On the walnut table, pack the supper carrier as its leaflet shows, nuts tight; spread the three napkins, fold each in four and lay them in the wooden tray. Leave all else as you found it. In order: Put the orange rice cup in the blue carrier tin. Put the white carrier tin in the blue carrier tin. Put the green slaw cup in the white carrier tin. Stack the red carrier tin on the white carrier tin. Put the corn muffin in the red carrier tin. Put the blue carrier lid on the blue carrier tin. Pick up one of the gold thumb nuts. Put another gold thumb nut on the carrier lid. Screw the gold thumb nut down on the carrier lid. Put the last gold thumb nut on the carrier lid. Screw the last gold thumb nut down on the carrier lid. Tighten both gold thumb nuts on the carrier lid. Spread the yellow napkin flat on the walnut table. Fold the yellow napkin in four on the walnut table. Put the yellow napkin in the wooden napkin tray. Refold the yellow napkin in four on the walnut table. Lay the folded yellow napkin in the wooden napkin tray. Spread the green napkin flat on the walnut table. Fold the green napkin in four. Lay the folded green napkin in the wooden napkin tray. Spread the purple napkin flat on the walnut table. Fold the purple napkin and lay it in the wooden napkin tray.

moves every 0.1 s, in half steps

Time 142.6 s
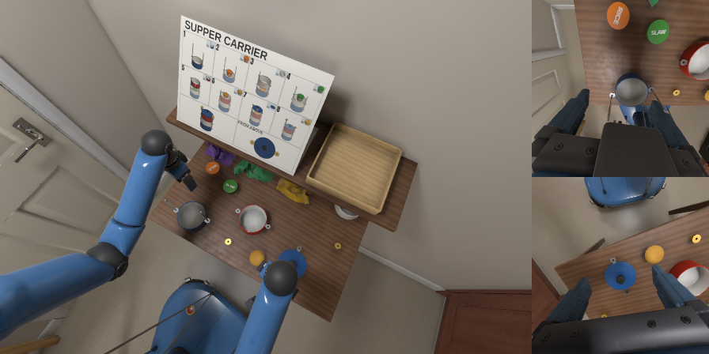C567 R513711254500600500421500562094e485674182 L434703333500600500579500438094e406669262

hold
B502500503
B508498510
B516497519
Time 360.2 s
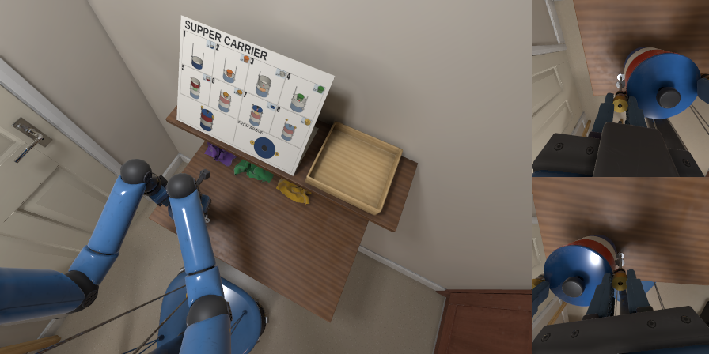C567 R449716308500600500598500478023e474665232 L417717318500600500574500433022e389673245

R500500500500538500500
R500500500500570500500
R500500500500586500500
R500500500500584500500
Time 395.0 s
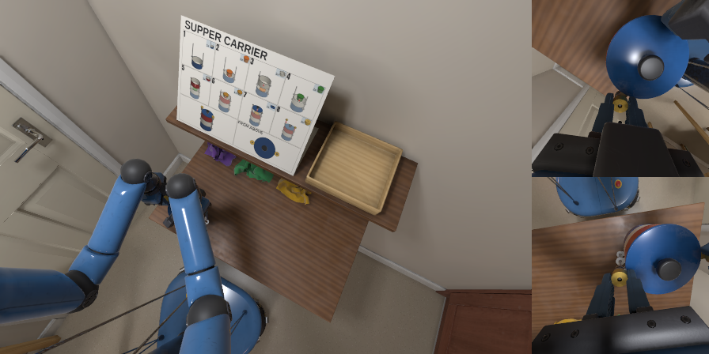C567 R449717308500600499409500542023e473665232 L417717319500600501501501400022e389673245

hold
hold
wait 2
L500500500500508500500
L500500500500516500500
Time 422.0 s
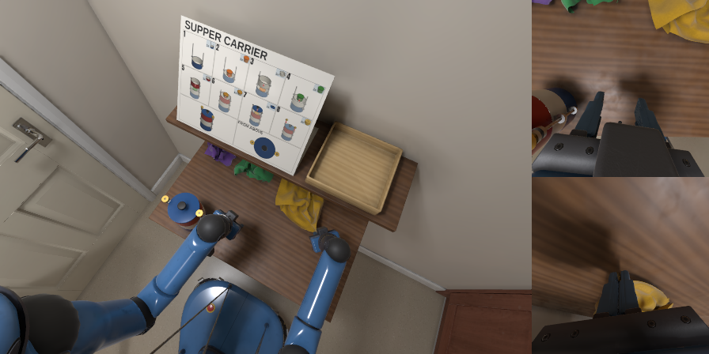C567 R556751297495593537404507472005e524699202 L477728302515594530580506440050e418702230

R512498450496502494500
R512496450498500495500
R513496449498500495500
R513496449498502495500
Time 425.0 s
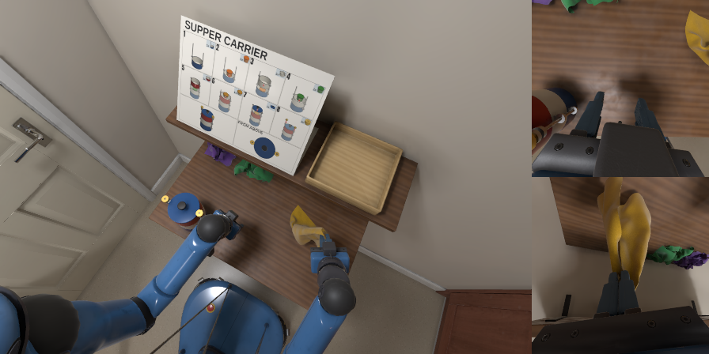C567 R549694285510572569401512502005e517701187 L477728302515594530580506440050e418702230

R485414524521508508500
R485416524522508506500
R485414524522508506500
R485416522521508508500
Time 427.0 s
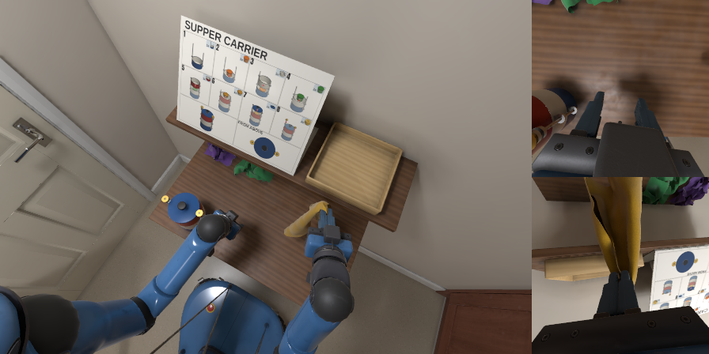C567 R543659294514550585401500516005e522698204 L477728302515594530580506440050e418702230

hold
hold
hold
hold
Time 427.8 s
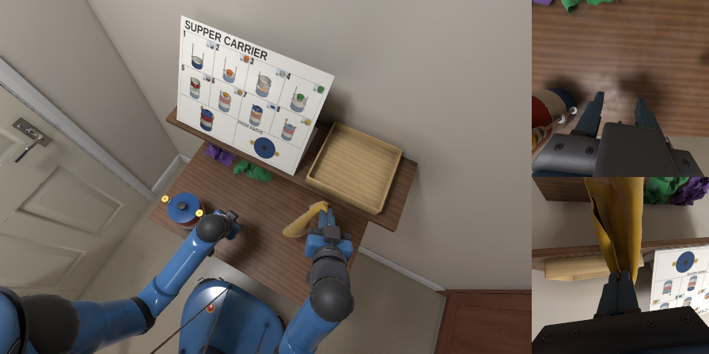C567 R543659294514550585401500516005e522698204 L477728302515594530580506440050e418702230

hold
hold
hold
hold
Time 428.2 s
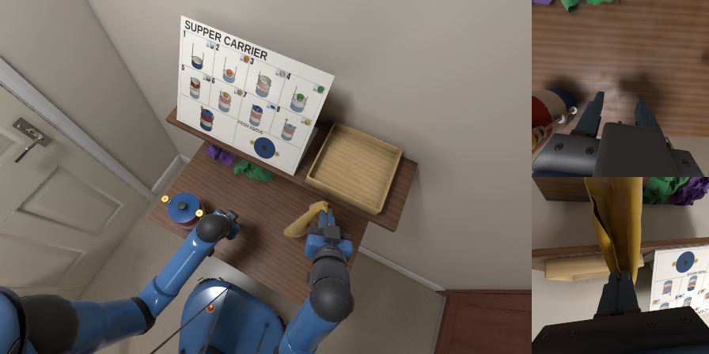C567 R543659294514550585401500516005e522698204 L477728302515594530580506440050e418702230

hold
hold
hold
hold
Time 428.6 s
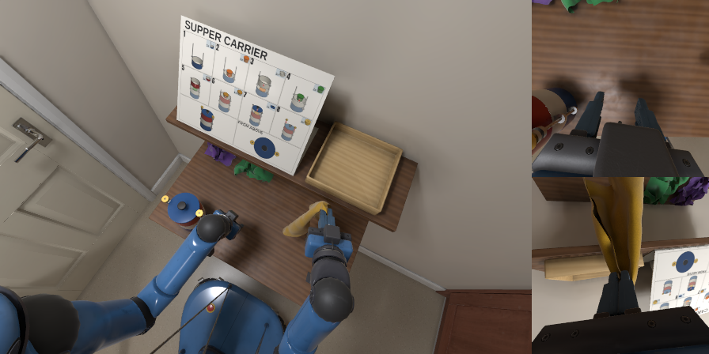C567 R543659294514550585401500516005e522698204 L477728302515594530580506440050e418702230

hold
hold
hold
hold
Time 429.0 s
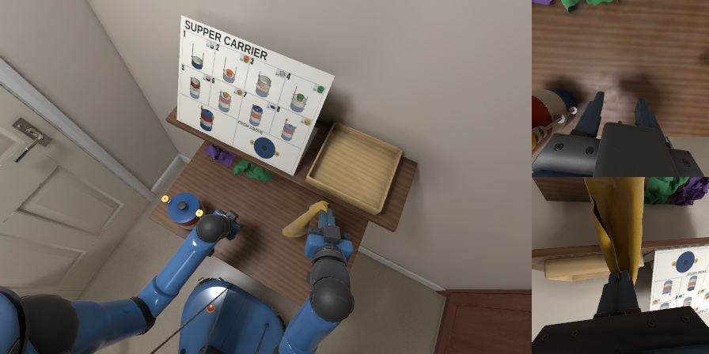C567 R543659294514550585401500516005e522698204 L477728302515594530580506440050e418702230

hold
hold
L501498498501500498500
R497500501 L504498497504502497500
R496500500500502500500 L508496493504504495500
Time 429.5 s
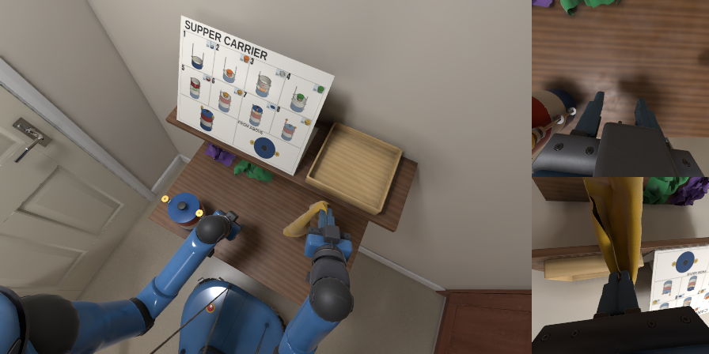C567 R543660294514550585401500516005e522698204 L478727302517593531579506439050e417702229

R496498500500504500500 L512492488506504492500
R495498502500506500500 L516488485510504487500
R495498502500506500500 L520486485513506486500
R492500503500506500500 L523486480514508484500
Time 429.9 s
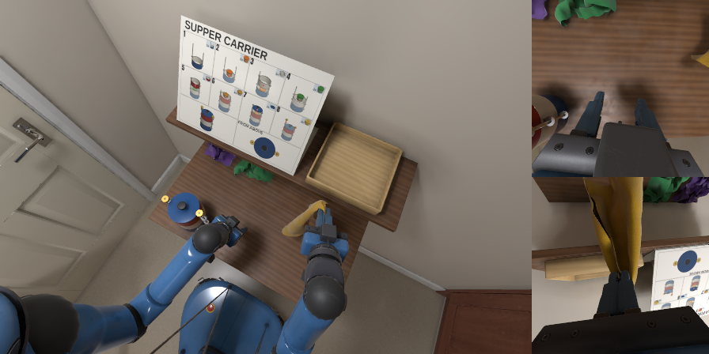C567 R541659294518550585402500520005e521698205 L482725299527589538577504436050e413701226

R492500503500508500500 L525484479515510483500
R491500505500510500500 L526482477516510481500
R489498506500510500500 L526482477516510481500
R487498505500512500500 L526482477516510481500
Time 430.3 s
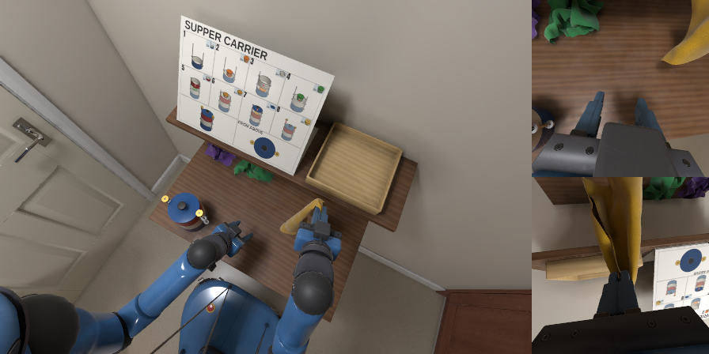C567 R539659295524550583404500528005e519698206 L488721294541579545572502431050e406700220

R489500506500512500500 L528482478516508481500
R489500506500510500500 L527484480516508481500
R489500506500510500500 L527484480515508483500
R489500506500512500500 L531486481514508484500
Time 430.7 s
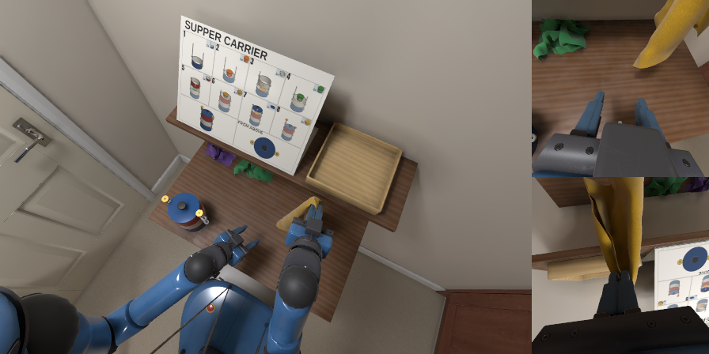C567 R537659297531550581407500536005e516698207 L494717289554567551568500427050e398698217

R489500504500512500500 L532486484514508484497
R488500503500512500500 L533488487511506485500
R487500505500512500500 L533490487511506485500
R489500506500510500500 L535490487510506487495
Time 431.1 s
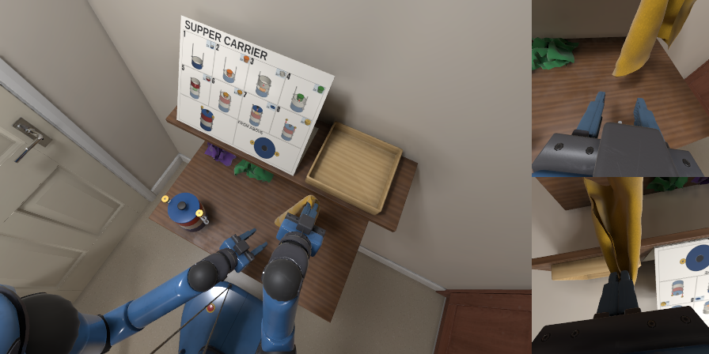C567 R534659298538550578410500544005e514697209 L500715286562557553565500424047e395698218

R489498506500510500500 L535492487509506486497
R489500504500510500500 L536490488509506486500
R489500504500510500500 L536490488510506487500
R489498504501510498500 L536490488510506487500
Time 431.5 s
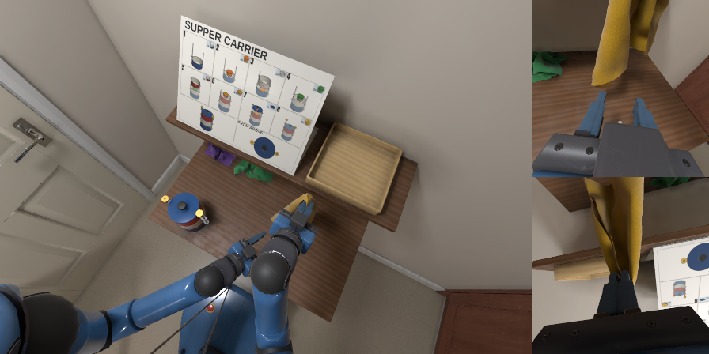C567 R532659299544550574414500551005e511697211 L509713283571545554561500421044e395698221

R489498504500510500500 L534490489510504487496
R492500503500508500500 L531492490510504489500
R493500501500506500500 L528492491507504490500
R495500502500504500500 L523492493506504492500
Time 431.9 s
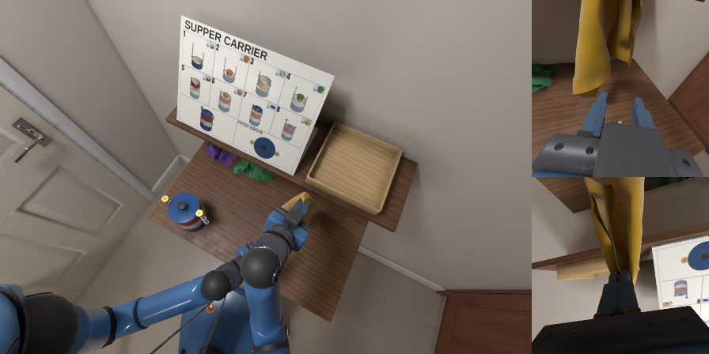C567 R530659299548550572417500556005e509696213 L515711282575537555559500419040e397699223

R497500501500504500500 L517496492505504494500
R497500501 L511496494504502495500
R497498501500502500500 L508496497502502496500
L503500499501500498500
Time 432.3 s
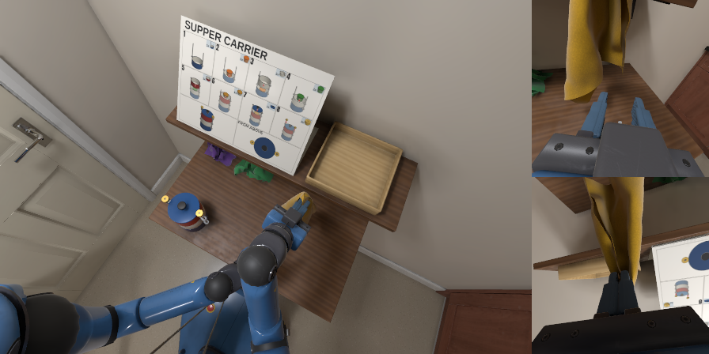C567 R529659300550550571418500558005e508696213 L518711281578532555558500418040e397699224

L500500500
hold
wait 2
L502500501
L507500503499500502497
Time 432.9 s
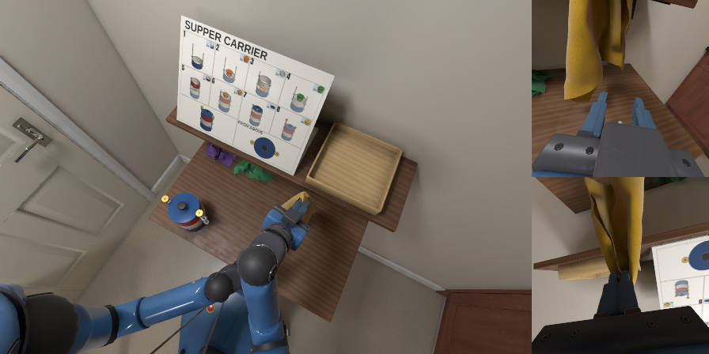C567 R529659300550550571418500558005e508696214 L518711281577532555558500418040e398699224

L512498508
L517498510496500503500
L523498513496500505500
L527498517495500506494
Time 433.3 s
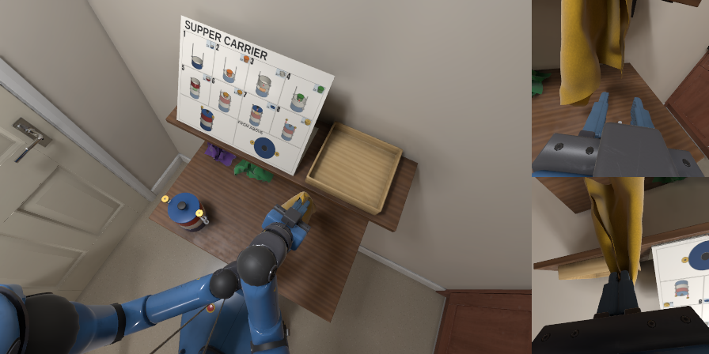C567 R529659300550550571418500558005e508696214 L522710283577534554558500418037e402700225

L531498519495500506500
L531498519497500507497
L529498518497500507500
L527498517495500506500
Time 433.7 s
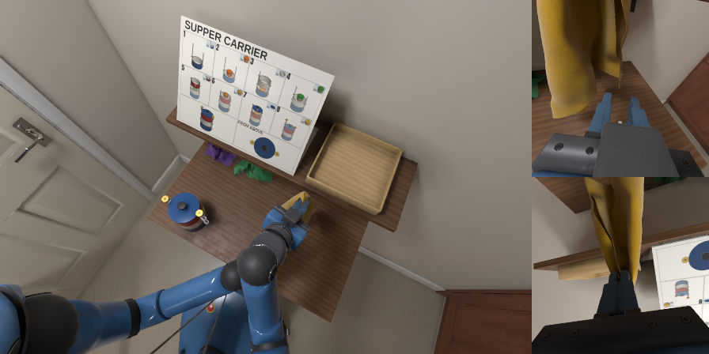C567 R529659300550550571418500558005e508696214 L529710287575540553558500418028e412701228

L525496514495500506500
L519496511
L512500508498500504500
L507500503499500502497
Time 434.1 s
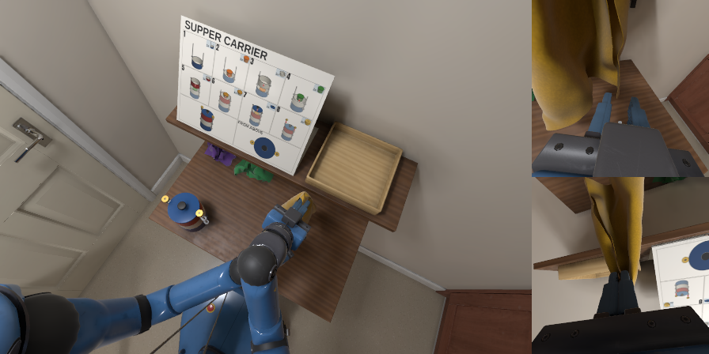C567 R529659300550550571418500558005e508696214 L533710290573544552558500418028e418702231

R498500499 L504498502
hold
hold
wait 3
L502500501
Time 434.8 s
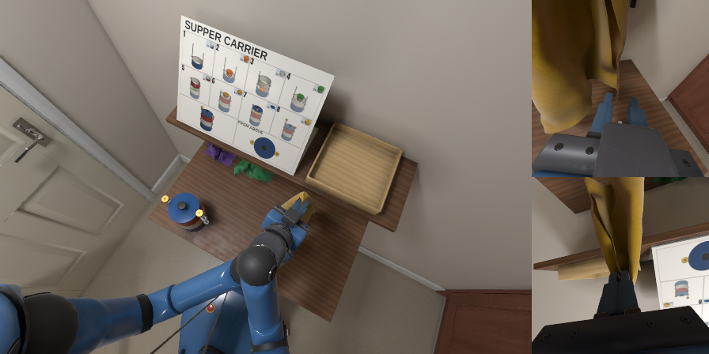C567 R529659300550550571418500558005e508696213 L534710290573544552558500418025e419702231

L502500501501500498500
L504502502502500496500
L506504505503500495497
L510504507505500494500
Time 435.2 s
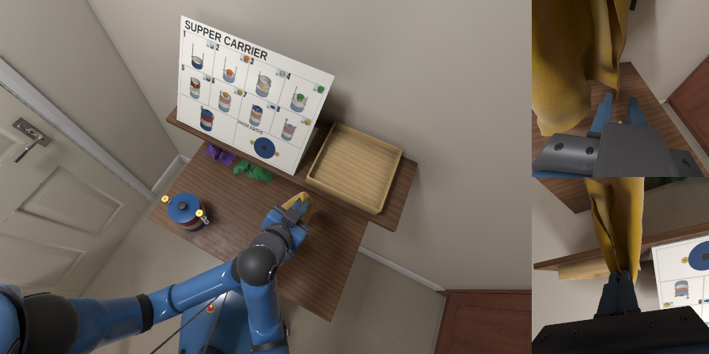C567 R529659300550550571418500558005e508696213 L535710291574541553558500418025e419702231

L510502507505500494500
L511504510506500492500
L511504510506500492500
L508504506505500494500
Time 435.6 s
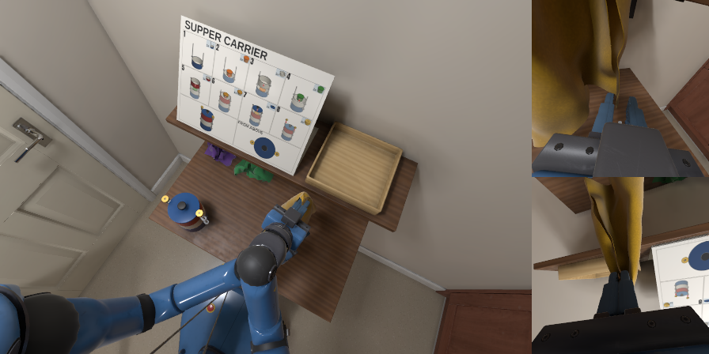C567 R529659300550550571418500558005e508696213 L537711293577535554558500418022e419702231

L506502505504500495500
L503502504502500496500
L502500501502500496500
L500500500501500498497
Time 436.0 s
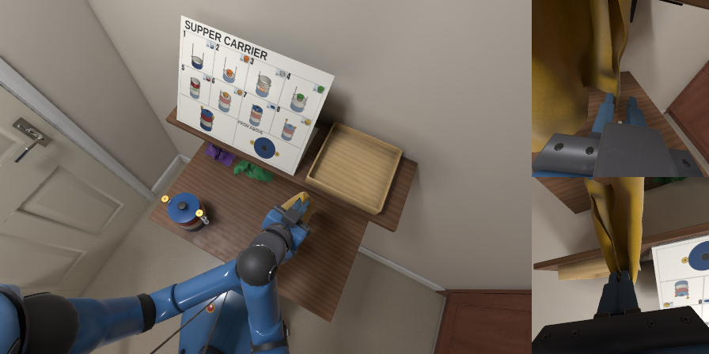C567 R529659300550550571418500558005e508696213 L538712294577531555558500418022e419702231

L500500500
hold
hold
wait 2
L500500500500500500492
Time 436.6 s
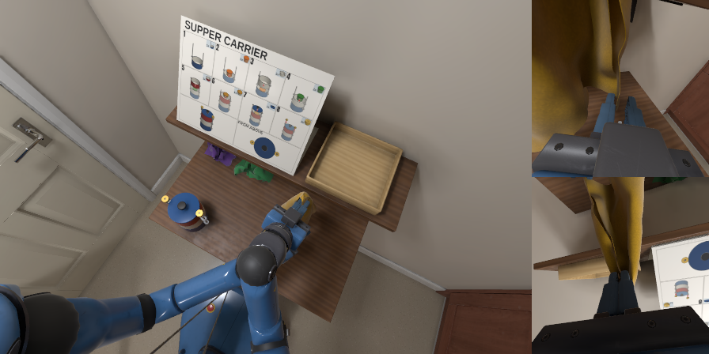C567 R529659300550550571418500558005e508696213 L538712294577532555558500418019e419702231

hold
L500500500500500500495
hold
L500498500500500500497
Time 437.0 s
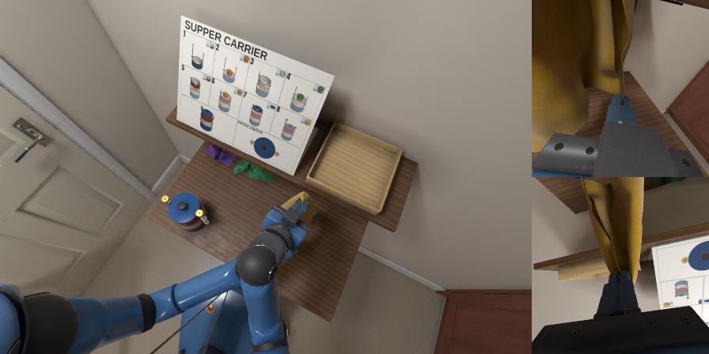C567 R529659300550550571418500558005e508696213 L538712294577532555558500418003e419702231

hold
hold
hold
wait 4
R501500498502500501500 L496500498
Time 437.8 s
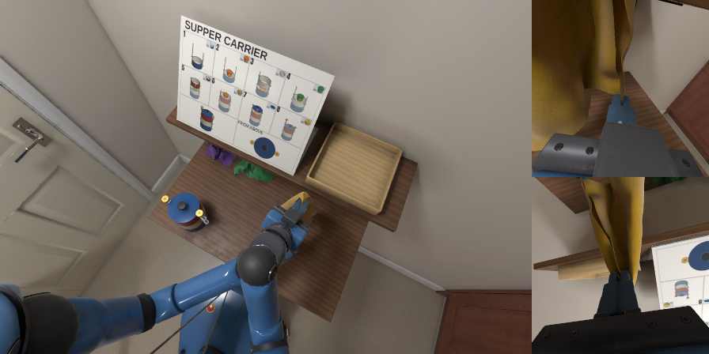C567 R529659300550550571418500558005e508696213 L538712294577532555558500418002e420702231

R503500499504500502500 L494498499502500501500
R504502497505500503500 L487496499504500502500
R505504494507502503500 L481496498505502503500
R506504492511502505500 L478496496507502503500
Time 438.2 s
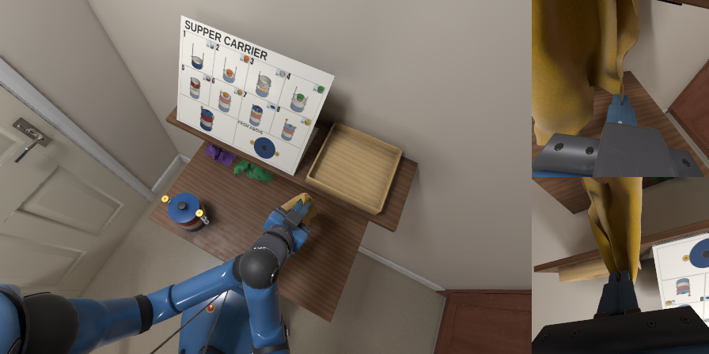C567 R530660299549548572419496558005e509697211 L536711293577531555557503418002e417702230

R508504493512502508500 L473494496507500503500
R511508492514502509500 L469492495509500504500
R511508492516502508500 L467492496509500504500
R509508491514502507500 L469494496509500504500
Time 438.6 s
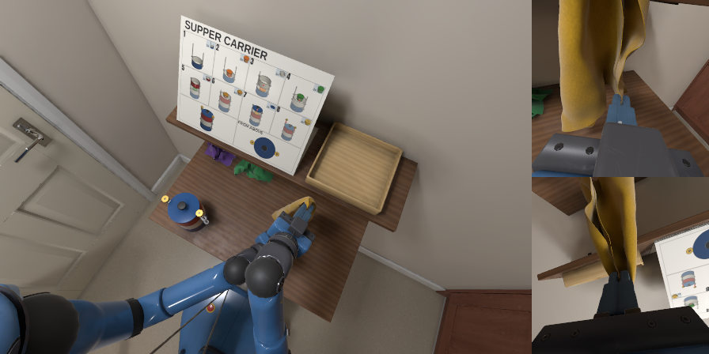C567 R532662297548543576420485558005e511699204 L529710292577530557557509418002e411701228

R509506491514502509500 L469492496509502504500
R510508489515502511500 L468490498511502505500
R510510489516502512500 L467488500513502506500
R508512488517502515500 L463486503517502510500
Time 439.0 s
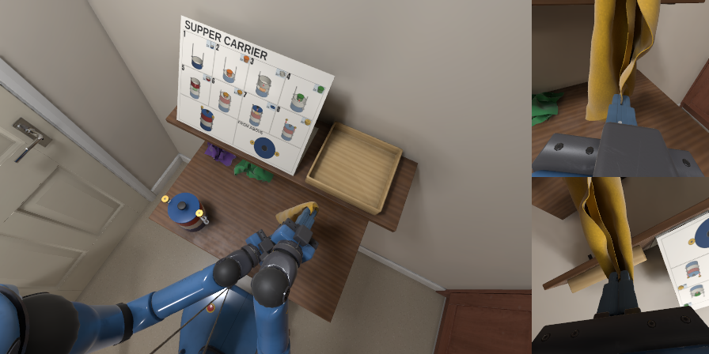C567 R534663295546538580423472557004e513701195 L522708292576529558555518418002e405700225

R507514486518502517500 L463484505519504511500
R506516483520500518500 L462480506520504514500
R504518482519500520500 L461476508522504515500
R505518480518500522500 L461478508524506515500
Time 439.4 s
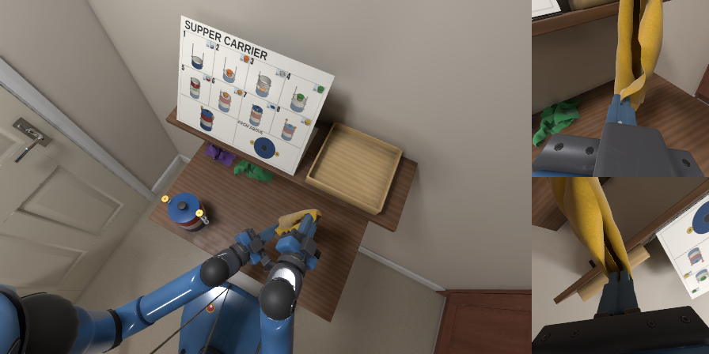C567 R535667292542533584428456553004e514702183 L514704293575528560550534420002e400699221

R507518481520500523500 L460478510525506516500
R507518481521500521500 L460478510523504517500
R504518482521500521500 L461476508523504517500
R504518482520500523500 L463476509524504515500
